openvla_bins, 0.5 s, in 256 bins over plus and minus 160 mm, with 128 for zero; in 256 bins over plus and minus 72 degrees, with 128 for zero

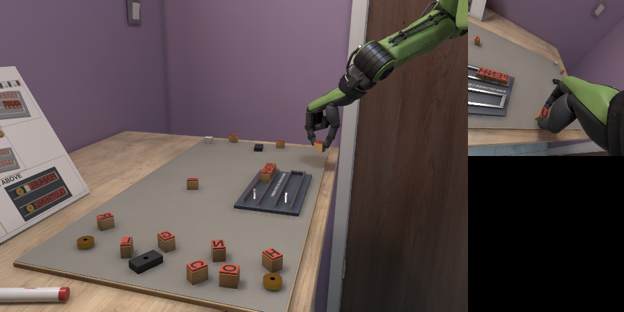R 210 -36 948, -2 96 29, -75 -21 63, 9, tips 15 29 124, 15 62 125, 6 44 63, -10 42 56. Base. Camera 320, 0 -96 -29

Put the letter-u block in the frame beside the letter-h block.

127 128 128 128 128 128 0 128 128 128 128 128 128 128 128 128 128 128 128 128 128 142
